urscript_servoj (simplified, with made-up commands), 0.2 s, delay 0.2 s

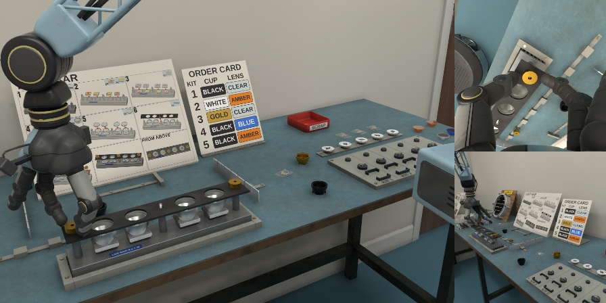R joints -55 53 13 75 -13 53 34, 436 720 909, 0 0 -100, 80 60 0, 36, tips 0 -30 175, 30 121 160, 0 29 178, -30 125 157. Torso joints 523. Base. Camera -289 663 1308, 88 -28 -39, -32 -95 -4
servoj([-0.9542, 0.9248, 0.2281, 1.3169, -0.2225, 0.9236, 0.5864])
rq_move(195)
set_thumb([0.000, -0.030, 0.175])
set_index([0.030, 0.121, 0.160])
set_middle([0.000, 0.029, 0.178])
set_ring([-0.030, 0.125, 0.157])
set_torso([0.523])
set_base([0.000, 0.000, 0.0000])

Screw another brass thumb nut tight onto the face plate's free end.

servoj([-0.8472, 0.9528, 0.4146, 1.3168, -0.4066, 0.9525, -0.0521])
set_index([0.030, 0.124, 0.157])
